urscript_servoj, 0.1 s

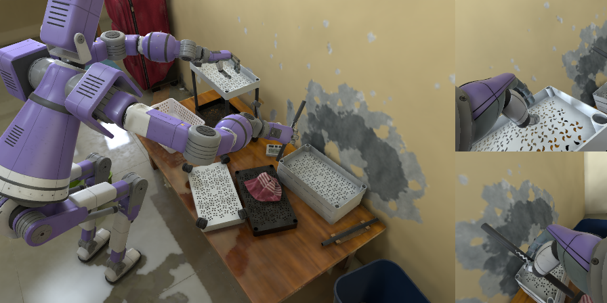R joints 69 82 -49 93 7 -49 163, 606 -587 277, 80 -2 -60, 0 -100 2, 10, tips 16 33 124, 22 58 125, 4 58 125, -13 56 121. L joints 129 -7 -94 55 47 -28 56, 722 -246 366, 27 -37 -89, -75 50 -44, 26, tips 15 -26 125, 21 -67 125, 4 -67 125, -13 -68 122. Torso joints 128. Base. Camera -369 -972 1164, 59 42 -69, 56 -83 -3
servoj([1.1961, 1.4269, -0.8548, 1.6277, 0.1282, -0.8500, 2.8419]) # right
rq_move(229) # right
set_thumb([0.016, 0.033, 0.124]) # right
set_index([0.022, 0.058, 0.125]) # right
set_middle([0.004, 0.058, 0.125]) # right
set_ring([-0.013, 0.056, 0.121]) # right
servoj([2.2523, -0.1176, -1.6476, 0.9553, 0.8258, -0.4942, 0.9729]) # left
rq_move(186) # left
set_thumb([0.015, -0.026, 0.125]) # left
set_index([0.021, -0.067, 0.125]) # left
set_middle([0.004, -0.067, 0.125]) # left
set_ring([-0.013, -0.068, 0.122]) # left
set_torso([0.128])
set_base([0.000, 0.000, 0.0000])

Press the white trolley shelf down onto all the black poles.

servoj([1.2164, 1.4037, -0.8382, 1.5964, 0.1661, -0.8820, 2.8250]) # right
rq_move(255) # right
set_thumb([0.016, 0.061, 0.112]) # right
set_index([0.020, 0.042, 0.118]) # right
set_middle([0.005, 0.050, 0.121]) # right
set_ring([-0.012, 0.053, 0.120]) # right
rq_move(185) # left
set_thumb([0.015, -0.026, 0.124]) # left
set_index([0.021, -0.068, 0.125]) # left
set_ring([-0.013, -0.067, 0.122]) # left
